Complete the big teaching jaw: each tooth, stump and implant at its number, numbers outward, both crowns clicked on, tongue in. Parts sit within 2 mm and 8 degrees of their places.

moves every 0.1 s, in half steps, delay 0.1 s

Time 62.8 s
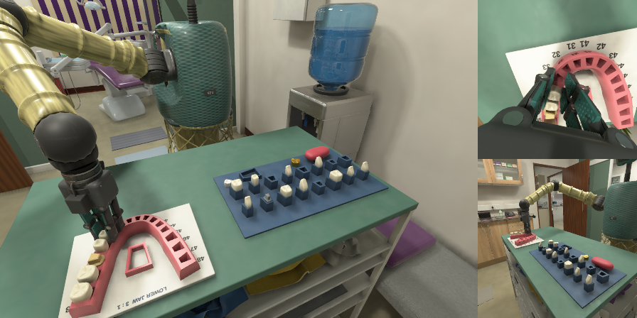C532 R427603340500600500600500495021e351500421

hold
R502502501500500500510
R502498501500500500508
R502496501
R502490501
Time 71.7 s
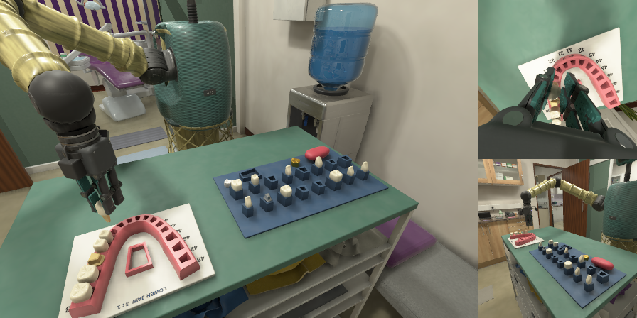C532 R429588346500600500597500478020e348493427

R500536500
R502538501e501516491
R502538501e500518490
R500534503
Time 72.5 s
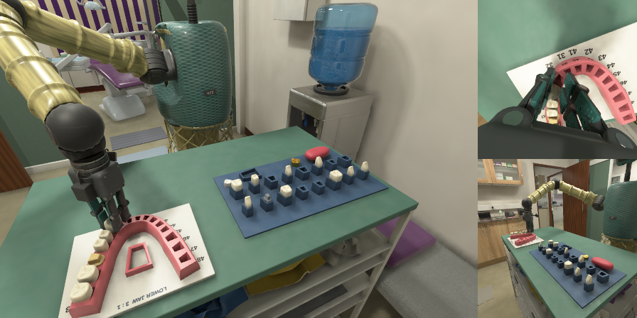C532 R429601346500600500597500477020e350497423

R499508502
R499506502
hold
hold
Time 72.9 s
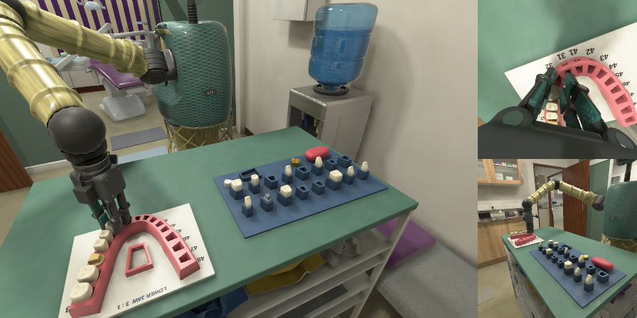C532 R429602346500600500597500478020e350497423

R500502503500500500510
R500498503500500500508
R500496503
R500490500
R502478501e495498504
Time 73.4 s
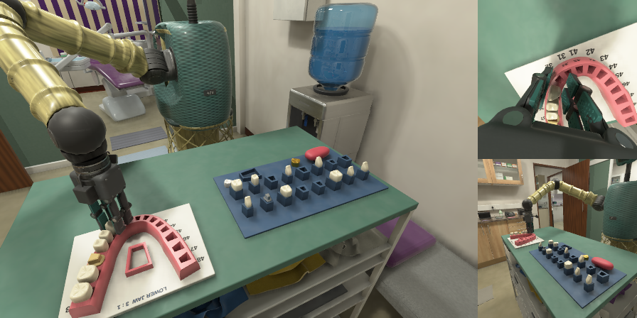C532 R429602346500600500597500478028e350497423

R503464502500500500503e495492507
R514450508500506500500e503480510
R531444515500510500500e516470509
R561454528500516500500e533466501
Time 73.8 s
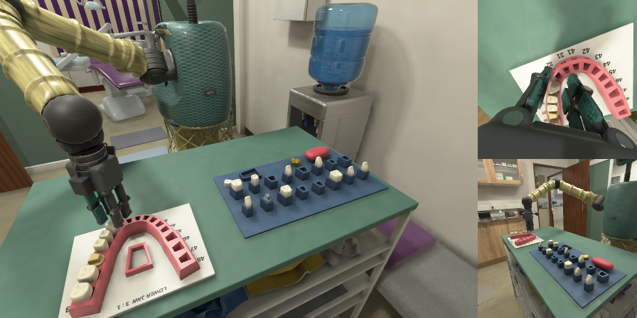C532 R430594347500600500597500475031e350493425

R583472542502520501500e549466496
R594486544500522500500e562466492
R595496545500522500500e566470493
R596498548500522500500e569472492
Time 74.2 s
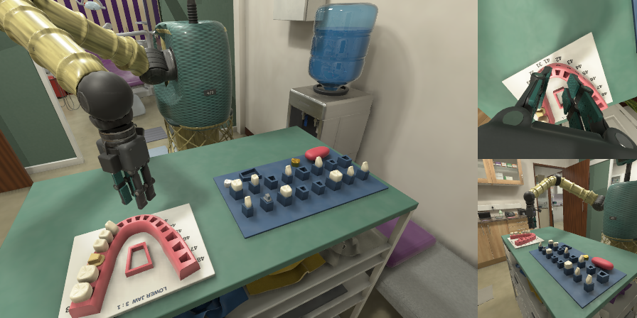C532 R445589354500600500593500463031e359487425

R597500546500522500500e571474493
R597500546500520500500e572474495
R594500547501520498500e574476496
R595498545500522497500e576476500
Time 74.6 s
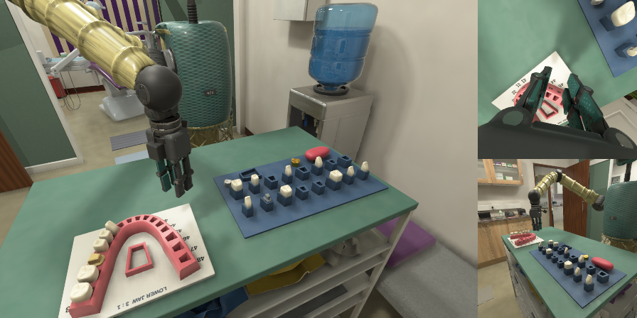C532 R466589364499600500586501448031e375481423

R595498545498522499500e578480501
R597498546500522500500
R594500547501522498500
R594500547501522498500e580486508
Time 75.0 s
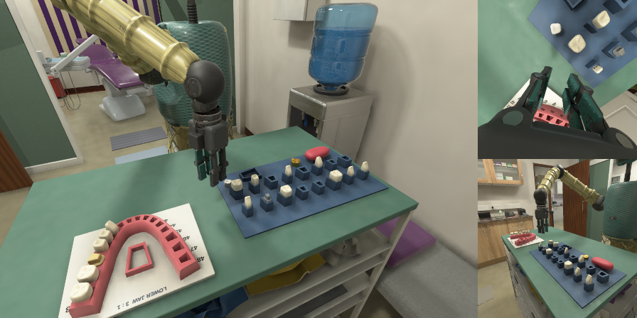C532 R486588373499600500576501435031e393476423

R594500547501520498500e580490508
R595500545500520500500e584490510
R595500545498522499500e584490513
R596498548500522497500e583492517
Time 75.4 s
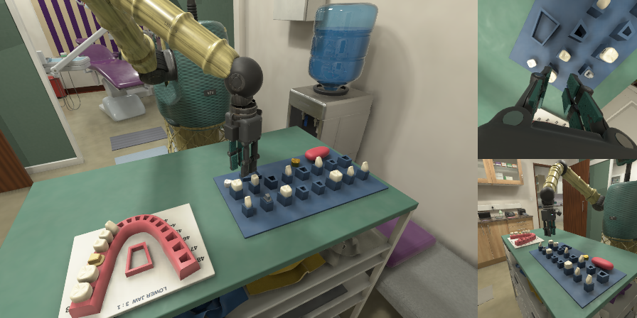C532 R509589384499600500563501422031e416473426

R594498547500522497500e584494520
R594500547500522500500e585498521
R594502547500520500500e584502523
R589510543501520498500e582506523
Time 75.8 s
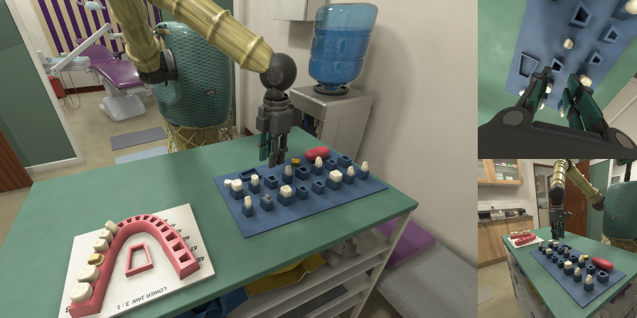C532 R527588393499600500551500414031e430472429

R578520538500520497500e574510520
R552528524498514499500e554514511
R524532512
R506522502501502498500
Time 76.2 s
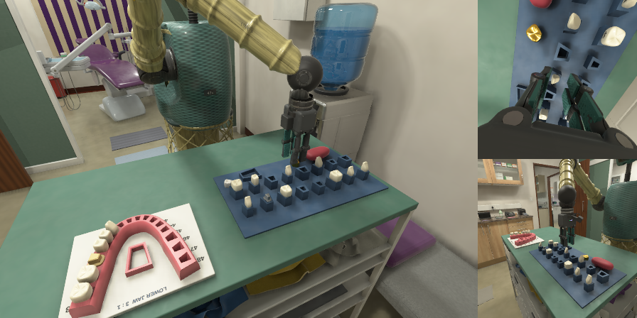C532 R544593401499600500538500408031e447475433

hold
hold
R499498502
hold
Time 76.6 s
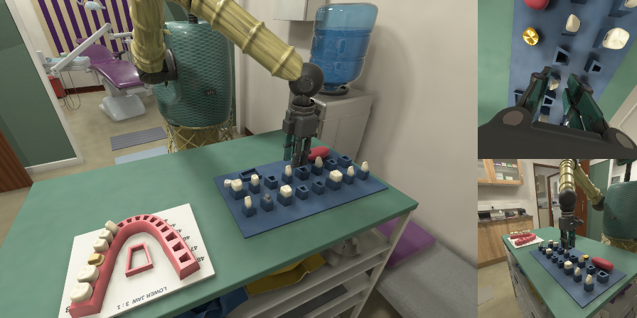C532 R544595401500600500538500407031e447475433

hold
R498498499
hold
R497500500
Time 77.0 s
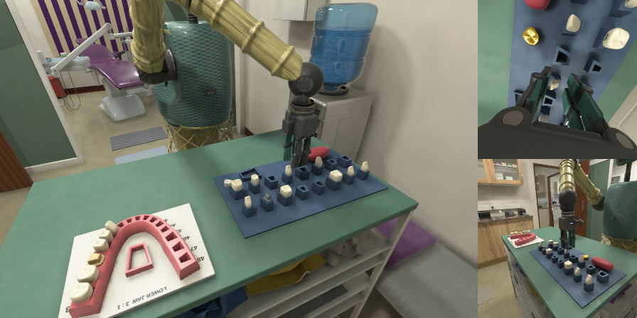C532 R544595401500600500538500407031e447475433

hold
R500500500
hold
R502506501
R502516501
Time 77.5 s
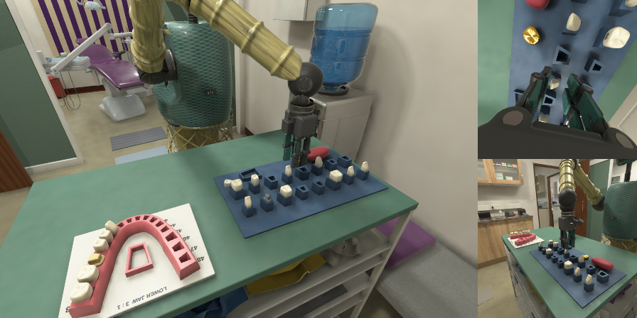C532 R544595401500600500538500407031e447475432

R500528503
R500536503
R502534501e510516492
R500524500e507512493
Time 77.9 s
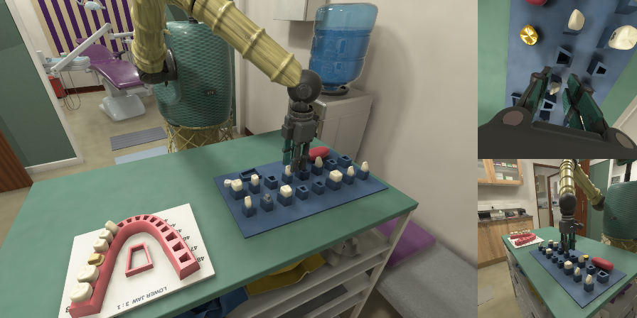C532 R544602401500600501538501407031e449478431

R500514500e502506497
Re501502498
hold
hold
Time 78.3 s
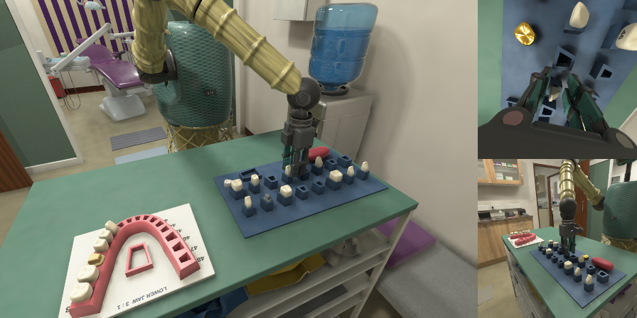C532 R544604401500600500538500407031e450479431

R500500500500500500478
hold
hold
hold
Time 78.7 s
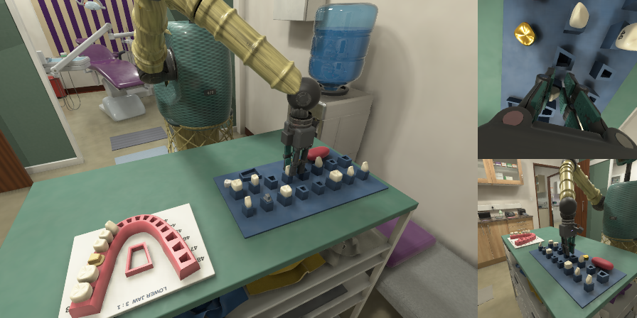C532 R544604401500600500538501407017e450479431

R500490500
R500472500
R500454500e486480510
R499444502e482476512
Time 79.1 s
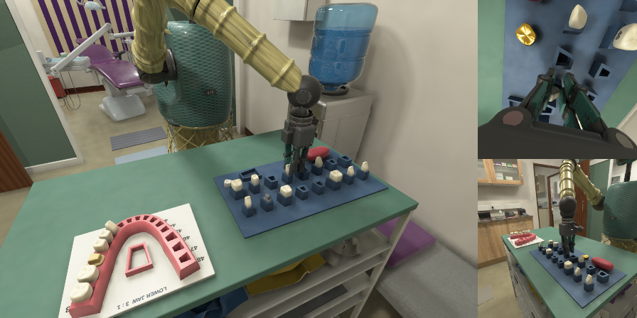C532 R544600401500600500538500407017e448477432

R492438497500498500500e474474509
R478434489500494500500e461472504
R453442479500490500500e442474499
R425454467500488500500e424478490
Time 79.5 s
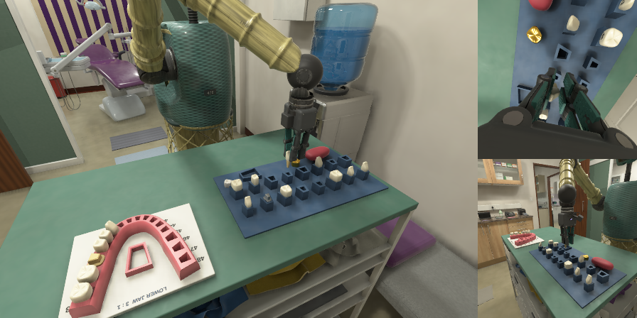C532 R541587400500600500541500409017e440470433

R408470460500486503500e413486485
R403482454500486503500e411492484
R402492455502486501500e412498482
R402496455500486500500e411500484
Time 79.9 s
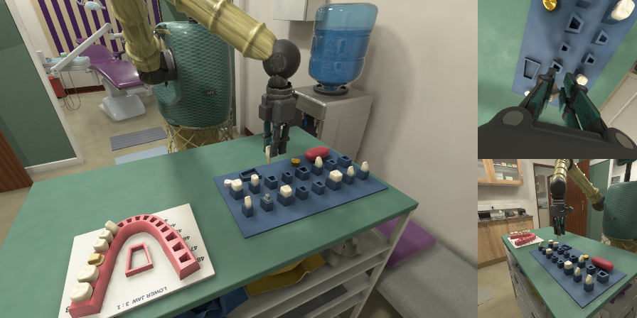C532 R521581391500600500550500413017e420468430

R400498454499486502500e414504486
R402500455499486502500e416508487
R403500456500486500500e416510490
R402500455502486501500e415512492
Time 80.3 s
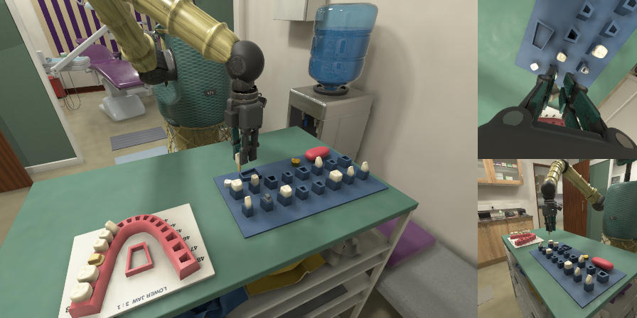C532 R503581382500600500558500418017e406469428

R401498457500486503500e416514495
R402498455499486502500e419514497
R402500455499486502500e420516500
R402500455499486502500e421520501
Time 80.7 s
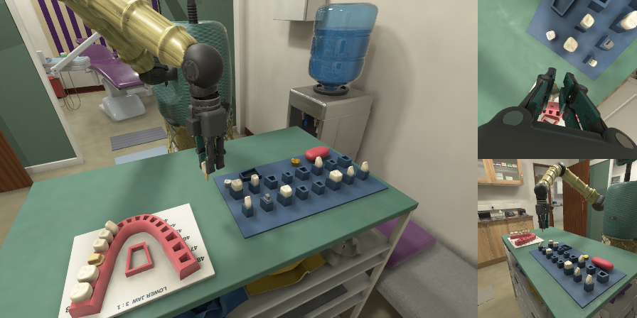C532 R479581372501600500567500426017e382473427

R402500455500486503500e422522504
R402498455502486501500e425522506
R402498455500486500500e427522507
R401498457499486502500e428524508
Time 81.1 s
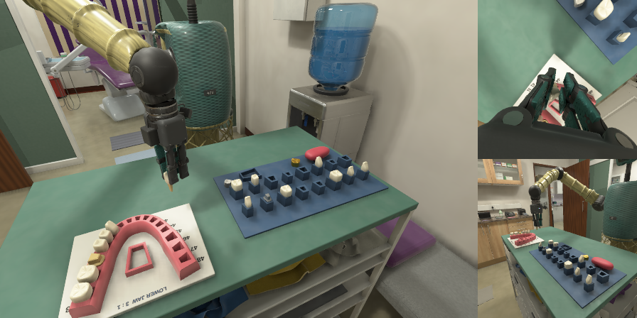C532 R457581362501600501575500434017e365478428

R405502458499486502500e435528508
R407508459499486502500e441530507
R425518467499488502500e454528502
R453524479499492502500
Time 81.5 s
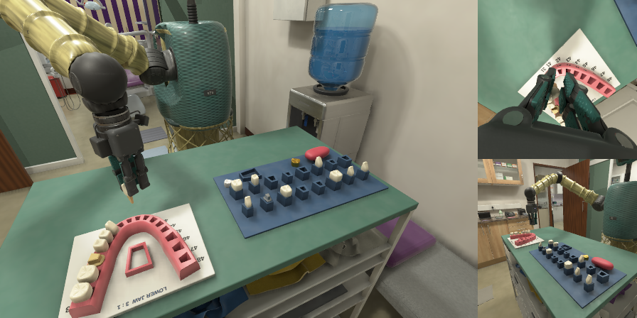C532 R437582353501600500581500442017e352485429

R480524491
R497512498
hold
hold
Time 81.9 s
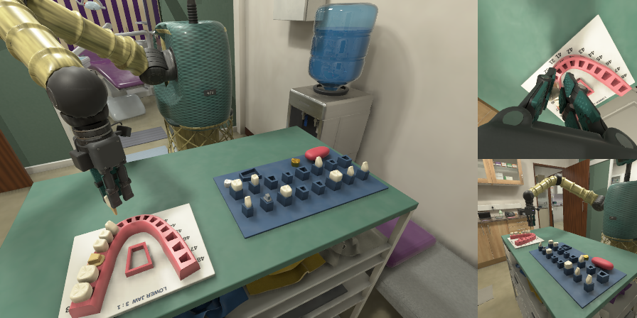C532 R432586351500600500583500444017e351486429

hold
hold
hold
R503498502
hold
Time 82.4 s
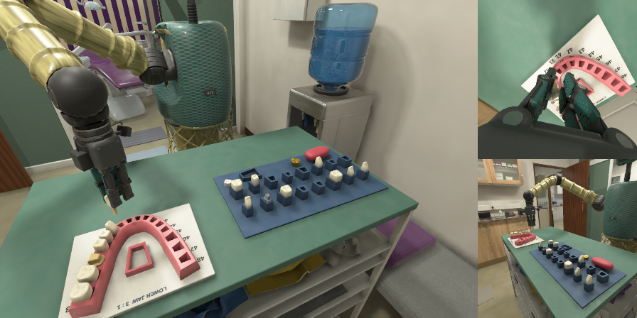C532 R432586351500600500583500444017e351486429

hold
R502498501
hold
R502500501
R500508500
R498518499
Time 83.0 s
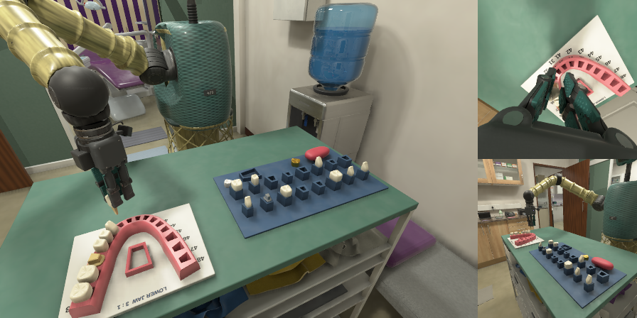C532 R433586351500600500583500444017e352486429

R500530500
R502538501e501518488
R502540501
R500538500
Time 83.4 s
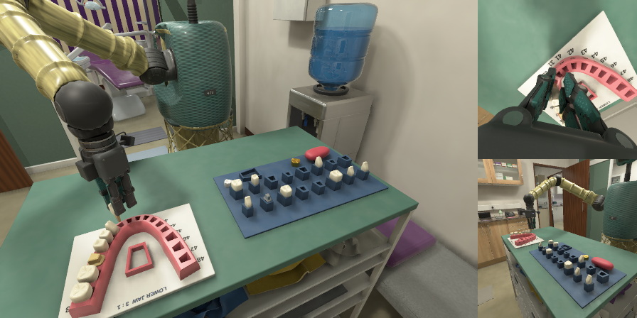C532 R433594351500600500583500444017e352489426

R499534502
R502526501
R502520501
R502518501
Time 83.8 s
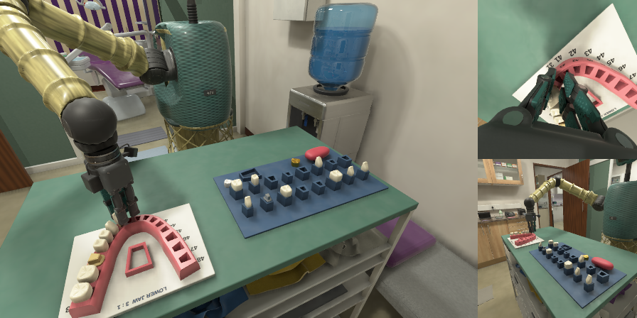C532 R433600351500600500583500444017e353491425

R500514500
R500508500
R502504501
hold
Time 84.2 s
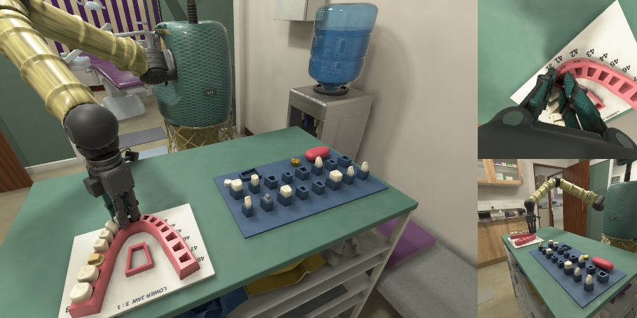C532 R432603351500600500583500444017e354491424

hold
R500502503503500500510
R500498503501500498508
R502496501
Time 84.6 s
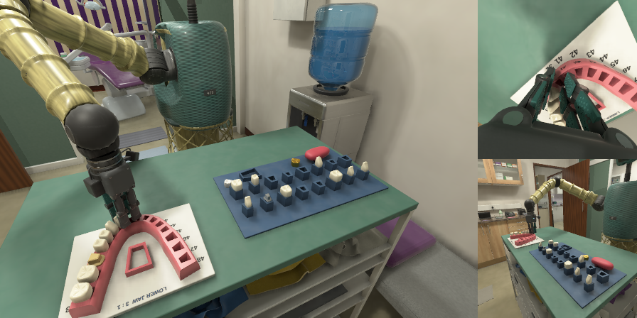C532 R432603351500600500583500444027e354492424

R502490501500500500500e494502501
R502478501e492498504
R503462502500500500505e496488509
R517448507500502500500e505478511
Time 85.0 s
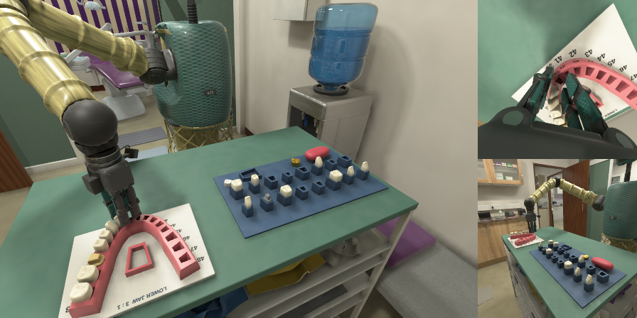C532 R433598351500600500583500444029e353491425

R537444514500506500500e519472508
R567456520500508500500e542470500
R591474527500510500500e563472490
R603488531500510500500e575474487
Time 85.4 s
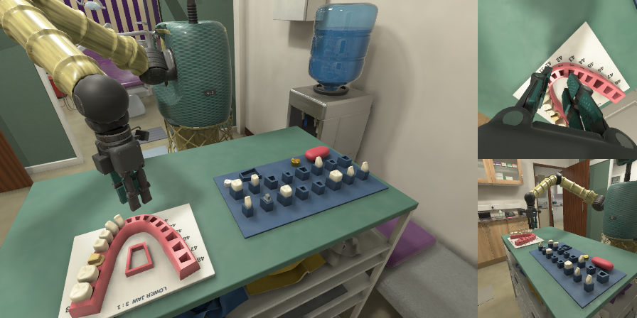C532 R443590354500600500580500440030e357486426

R605496532500510500500e578478486
R603500534500510500500e580484488
R605498532500510500500e581484489
R605500532501510498500e583486490
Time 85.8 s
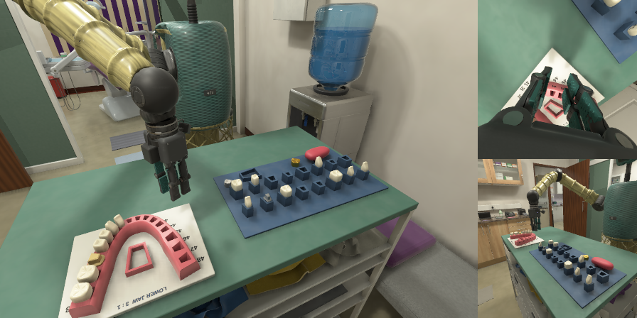C532 R468589362499600500574501433030e379480423

R605498532501510498500e582488494
R603500534500510500500e584492495
R603500534498510499500e583494497
R603498534500510497500e583494500
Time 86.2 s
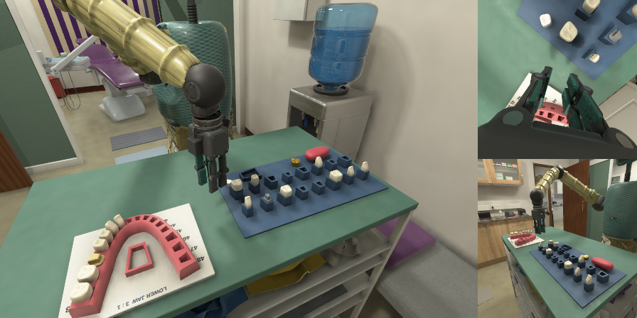C532 R490589369499600500569501428030e397478422

R603500534500510497500e585496501
R603500534500512500500e587500502
R603500531500512500500e587504505
R605500532500510497500e586506509
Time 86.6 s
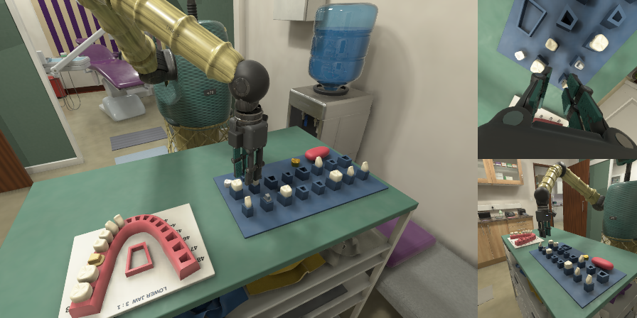C532 R509589375499600500563501423030e412477422

R603500534498510499500e587506512
R602498533500510500500e586508514
R602498533500510500500e586512514
R602502533500510497500e583516517
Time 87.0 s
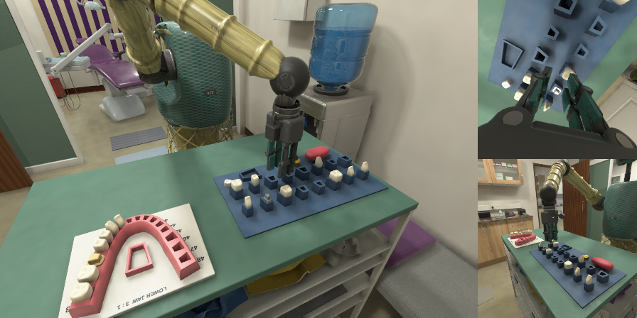C532 R535589382499600501556501417030e436480425

R605500532500510497500e584518520
R603500534498510499500e585522521
R603500534498510499500e586524524
R602500533500510500500e585530525
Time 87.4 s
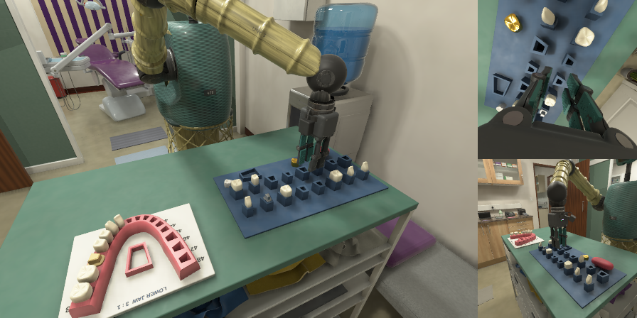C532 R557589389500600500550500413030e455485429

R602500533500510500500e584532530
R603500531500512497500e585534533
R602502533500512497500e583540532
R597508532498510499500e581548530
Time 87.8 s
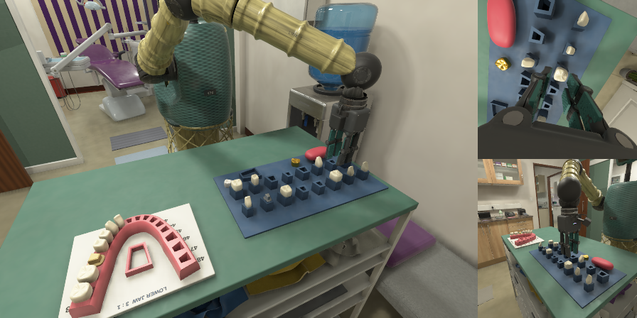C532 R579589395500600501542501409030e473493436

R585520528498508499500
R558530519498506499500
R526532508
R504522501
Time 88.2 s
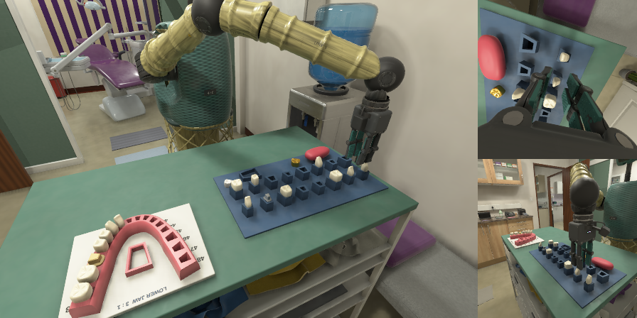C532 R592594400499600500538500408030e485502440

hold
hold
hold
hold
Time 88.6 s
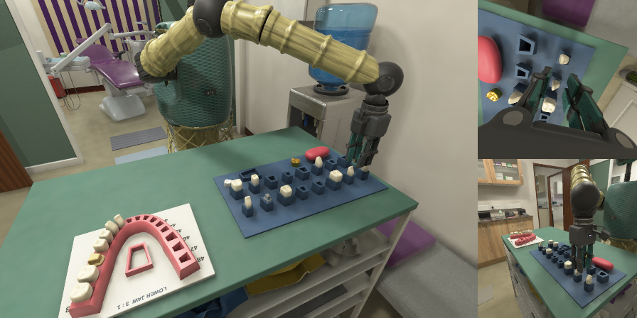C532 R592595399500600500538500408030e485502440

hold
R498500499
hold
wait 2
R500512500
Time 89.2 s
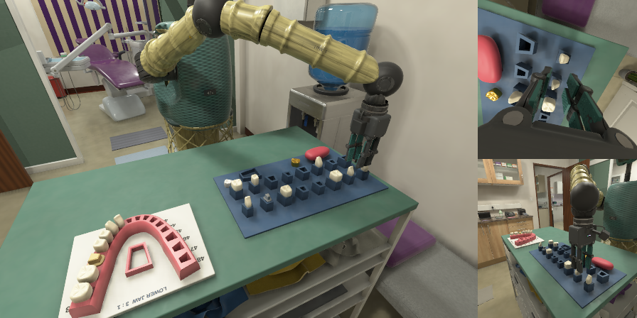C532 R592595399500600500538500408030e485502440

R500524500
R500534500
R500534500
R500528500
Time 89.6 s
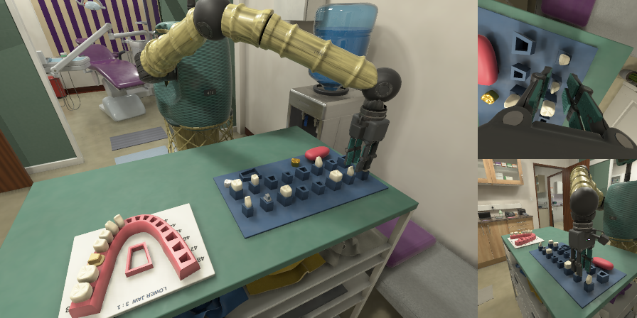C532 R592600399500600500538500408030e486504440

R500518500
R500508500
hold
hold
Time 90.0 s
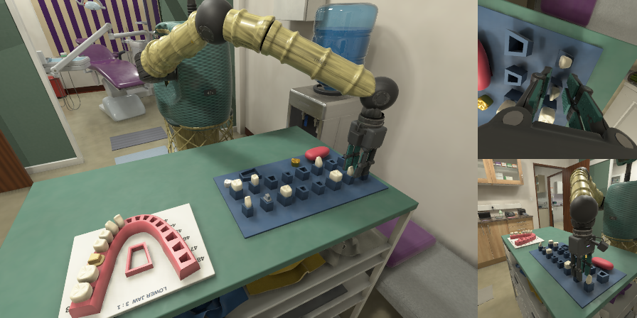C532 R592604399500600500538500408030e487506439

R500498500500500500479
hold
hold
hold
